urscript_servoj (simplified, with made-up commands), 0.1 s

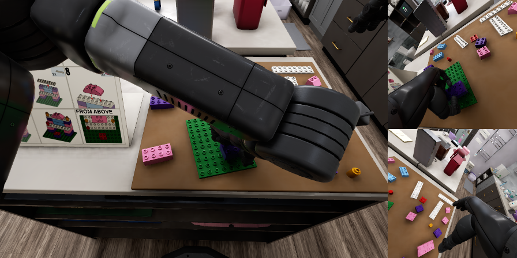R joints 134 63 -85 109 -91 92 -134, 481 -289 224, 0 0 -100, 100 0 0, 96, tips 15 -12 123, 21 106 124, 4 106 125, -13 107 122, -28 104 102. L joints 126 -3 -97 112 83 -98 132, 379 -78 47, 0 0 -100, -95 -32 0, 16, tips 17 -25 107, 18 -67 108, 6 -45 62, -10 -43 56, -22 -42 51. Torso joints 167. Base. Head 2 42. Camera 169 0 387, 60 3 -80, 3 -100 -1
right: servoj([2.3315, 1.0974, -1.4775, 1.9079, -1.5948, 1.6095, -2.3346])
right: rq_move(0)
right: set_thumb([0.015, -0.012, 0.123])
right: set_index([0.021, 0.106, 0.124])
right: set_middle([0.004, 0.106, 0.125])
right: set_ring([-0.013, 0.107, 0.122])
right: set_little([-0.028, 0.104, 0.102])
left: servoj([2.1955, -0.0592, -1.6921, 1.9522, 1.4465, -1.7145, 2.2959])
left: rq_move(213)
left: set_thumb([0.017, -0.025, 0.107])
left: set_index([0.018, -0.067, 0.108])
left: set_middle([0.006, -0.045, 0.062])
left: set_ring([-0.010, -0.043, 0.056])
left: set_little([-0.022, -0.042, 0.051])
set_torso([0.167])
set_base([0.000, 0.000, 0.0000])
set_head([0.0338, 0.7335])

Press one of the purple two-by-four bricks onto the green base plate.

right: servoj([2.3255, 1.0990, -1.4807, 1.9112, -1.5976, 1.6048, -2.3328])
left: servoj([2.1508, -0.0713, -1.6847, 1.9599, 1.3894, -1.7110, 2.2565])
left: rq_move(254)
left: set_thumb([0.018, -0.037, 0.102])
left: set_index([0.020, -0.055, 0.103])
left: set_ring([-0.010, -0.044, 0.055])
left: set_little([-0.021, -0.042, 0.051])
set_torso([0.168])
set_base([0.000, 0.000, -0.0003])
set_head([0.0352, 0.7338])
